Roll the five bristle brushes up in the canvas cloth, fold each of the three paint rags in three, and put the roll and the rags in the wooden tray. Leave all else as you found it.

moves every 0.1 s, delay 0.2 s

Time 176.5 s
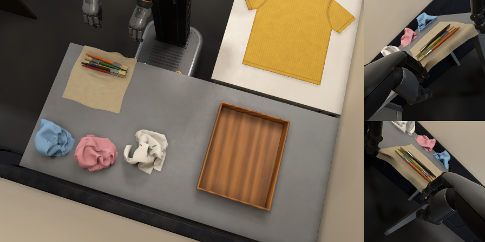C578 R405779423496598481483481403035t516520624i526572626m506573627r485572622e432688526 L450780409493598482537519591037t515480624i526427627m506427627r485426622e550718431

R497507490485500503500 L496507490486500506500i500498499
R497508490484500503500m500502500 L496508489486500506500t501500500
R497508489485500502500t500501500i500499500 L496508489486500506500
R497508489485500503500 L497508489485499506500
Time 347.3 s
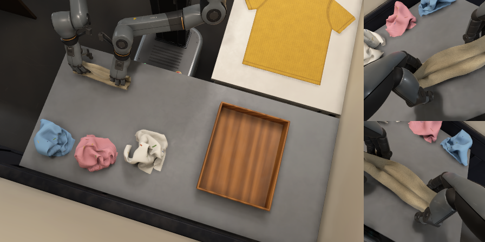C578 R398779373522596514478519404040t517520624i526577626m506577626r485574621e393716479 L431780363489597523522480595038t517480623i526425625m506425625r485426621e529717400

R503501508i500498499m500497499 L503502509m500500501
R502501507i500498500 L503502509i500502500m500501500
R502501508i500498500m500497500 L504503510r500501500
R502501508i500498500 L504503511i500502499
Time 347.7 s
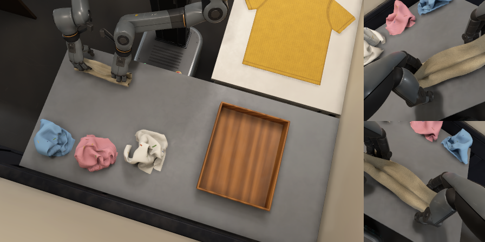C578 R399779377522596514478519404038t517520624i526576624m506575624r485573621e394716482 L432780367489597523522480595038t517480623i526425625m506425626r485426621e530717402

R503501508i500498500 L504502511i500502499
R503502508 L503502510
R502502508 L503503510m500500499
R502502508 L503503509i500501500
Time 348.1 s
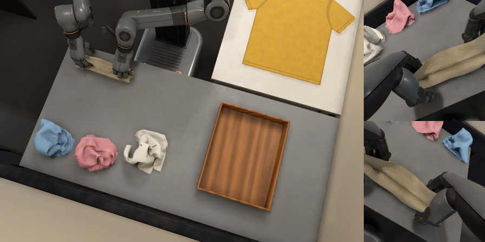C578 R400779380522596514478519404036t517520624i526573625m506573624r485573621e395715485 L433781372489597523522480595037t517480623i526427624m506426625r485427621e532718404

L502502506
hold
L501502501
Lm500500501
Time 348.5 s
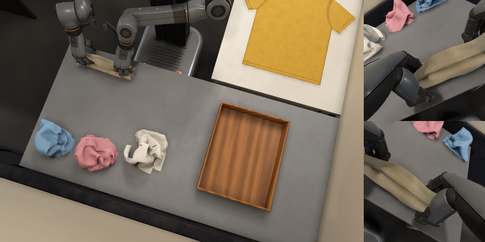C578 R401779383522596514478519404036t517520624i526573625m506572624r485573621e396714488 L434781374489597523522480595036t517480623i526427624m506427624r485427621e533718406

Rm500501501 Li500501501
R500501501
R500499501 L501500501
R500497500 L501498501
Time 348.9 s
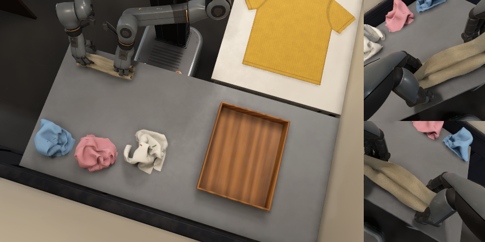C578 R401779383522596514478519404035t517520624i526572625m506572624r485573621e396714488 L434781374488597523522480595036t517480623i526427625m506427625r485427621e533718406

R500495500 L500496501
R500494500 L500494501
R501495502 L501495502i500500499
R502496505m500500499 L502496504
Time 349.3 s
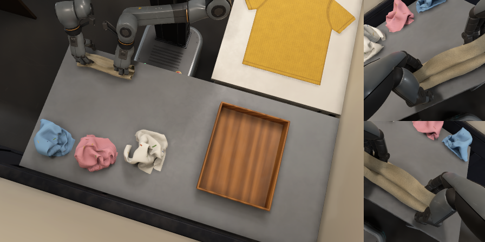C578 R401778383522596515478520405036t517520624i526573625m506573625r485573621e395714488 L434780375489597523522480595036t517480623i526428625m506427625r485427621e534718406

R503498507 L502498507i500499500
R503499509 L502500508e504500501
R503500510 L503500509e504500501
R503501510 L503500509e504500503
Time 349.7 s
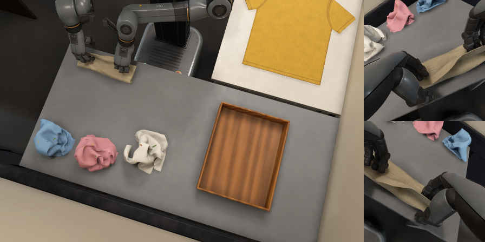C578 R402777385522596514478520405036t517520624i526573625m506573624r485573621e396713490 L435778377489597523522480595036t517480623i526427625m506427625r485427621e535718407

R503500509 L502500509
R503499510 L502500509
R503498510 L503498508499500500500
R503495508499500501500 L503495508498500501500
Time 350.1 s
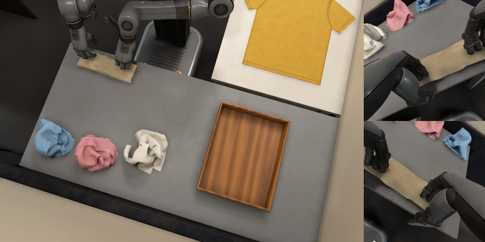C578 R403776390522596514477520405036t517520624i526573625m506573624r485573621e397712494 L436778381489597523522480595036t517480623i526427625m506427625r485427621e536719408

R502491507497500501500 L502491507497500501500
R502488507496500501500 L502488506496500501500
R502488506496500501500 L501488505496500501500
R502490504497500501500 L501490504497500501500
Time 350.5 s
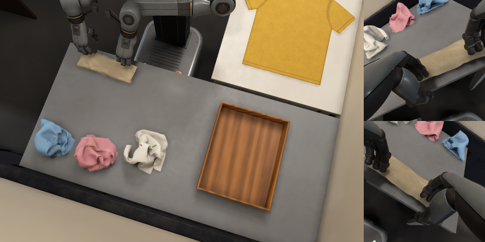C578 R404774393521597512477516404036t517520624i526573625m506573624r485573621e398710499 L437775384488597519522484596036t517480623i526427625m506427625r485427621e538719410

R501494502498500501500 L500494502
L500498500
hold
hold
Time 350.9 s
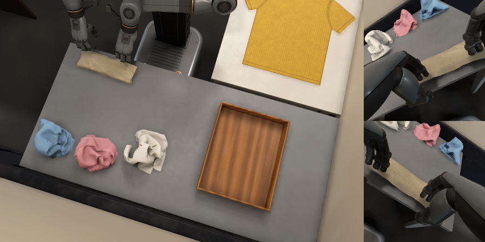C578 R404770395520598507477512403036t517520624i526573625m506573624r485573621e400708503 L437771385487598516522487597036t517480623i526427625m506427625r485427621e540719411

R499501499497500500500t500499499i500502500m500501500r500502500 L500501498497500501500t500501501i500498500m500499500r500498500
R499502498494500501500 L499502497494501502500
R499505496490501503500t500499500 L499504495490502503500
R499506493487502504500 L499506492486502504500e504498496
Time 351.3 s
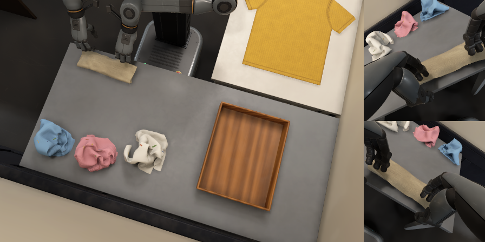C578 R404770394520598506477510403036t517520624i526573625m506573624r485573621e400707504 L437772384486598514522489597037t516480623i526427625m506426625r485427621e540719411

R499506492485502504500 L499507491485502504500
R498506492484502504500 L498506491485502504500
R498507493484502505500 L498506491485502505500
R498507493485502505500 L498507491485502505500
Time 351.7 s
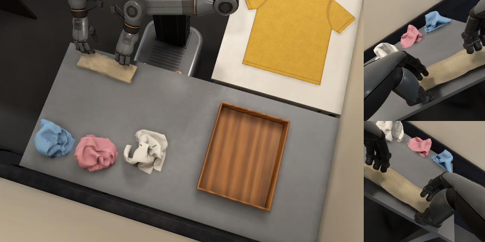C578 R403773390514598484474488404038t516519624i526575625m506574624r485575621e408707507 L436774380481598493526511596039t516481624i526425625m506426625r485425621e541718410

R498507493486502504500 L498507493486502504500
R499507494488502503500 L498507494489502503500
R500509496493501502500 L499509495493501502500
R500510498497500501500 L499511497
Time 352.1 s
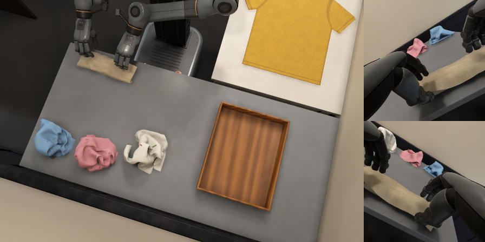C578 R402775386507593463473466410038t516519624i526575625m506574624r485575621e420708507 L435777376475593473527534590039t516481624i526425625m506426625r485425621e541718410

R499510499 L499511498499500501500
R499510499 L500509499
R500508499 L501507500e498499496
R500506500 L500505500
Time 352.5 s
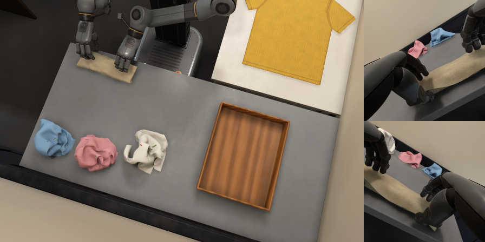C578 R402780385506591459473461412038t516519624i526575625m506574624r485575621e425710505 L434781374473591469527538588039t516481624i526425625m506426625r485425621e540718410

L500503499
hold
R500500500
hold
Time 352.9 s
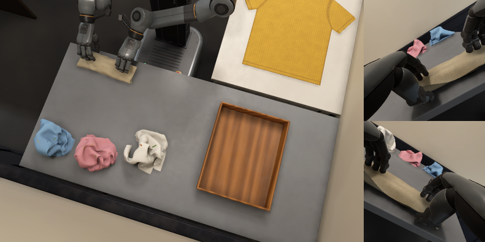C578 R402782385506591459473461412038t516519624i526575625m506574624r485575621e425710504 L435783374473591469527538588039t516481624i526425625m506426625r485425621e539718409

hold
R500501499502500499500 L500501499502500499500
R499501499504501498500 L500501499504500498500
R499501499505500498500 L499501499505500498500
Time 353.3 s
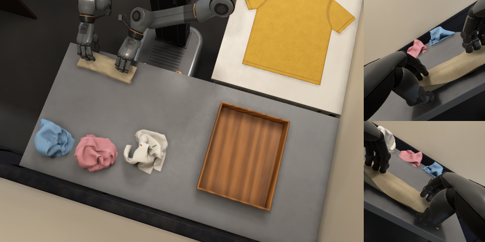C578 R402782385506591459473462412038t516519624i526575625m506574624r485575621e425710503 L434783374473591469527538588039t516481624i526425625m506426625r485425621e539718409

R500501499505500499500 L500502499505500499500
R500501500
L501500500501500500500
hold
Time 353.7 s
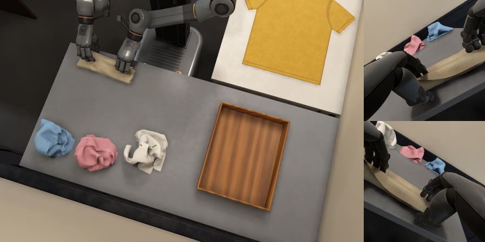C578 R401782385508593465472468409039t516519624i526575625m506574624r485575621e422711503 L434784374475594476528531591039t516481624i526425625m506426625r485425621e539718409

L500500500
Ri500499500m500500501
hold
hold
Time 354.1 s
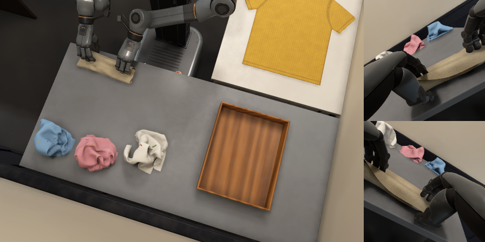C578 R401782385508593465472468409039t516519624i526575625m506574624r485575621e422711503 L435784374475594476528531591039t516481624i526425625m506426625r485425621e539718409

hold
hold
hold
Rm500500499
hold
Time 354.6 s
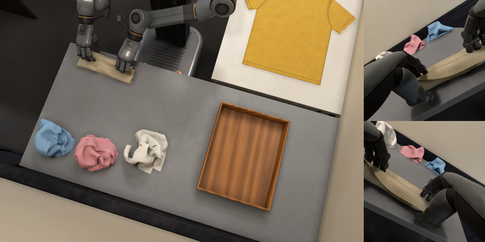C578 R401782385508593465472468409039t516519624i526574625m506574625r485575621e422711503 L434784374475594476528531591039t516481624i526425625m506426625r485425621e539718409

hold
hold
R500501499504500499500
R499502498508500498500 L500500499
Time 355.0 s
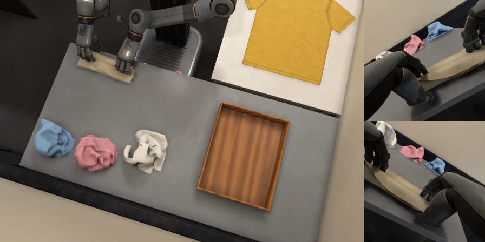C578 R401782385508593465472468409039t516519624i526574625m506574624r485575621e422711503 L434784374475594476528531591039t516481624i526425625m506426625r485425621e539718409

R499502499506500498500
hold
hold
hold
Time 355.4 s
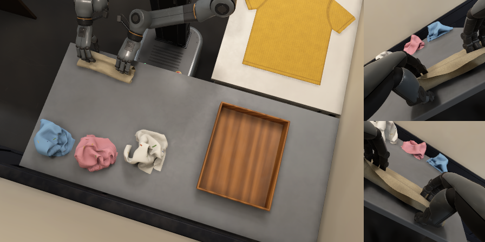C578 R401783385510595472471476407039t516519624i526575625m506575624r485575621e419712502 L434784374475594476528531591039t516481624i526425625m506426625r485425621e539718409

hold
hold
R500500501498500501500t500503500i500497500m500498500r500497500 L500501501498500500500t500495500i500504500m500504500r500503500
R501500502497500501500t500506500i500495500m500496500r500495500 L500501503496500501500t500493500i499506500m500506500r500505500
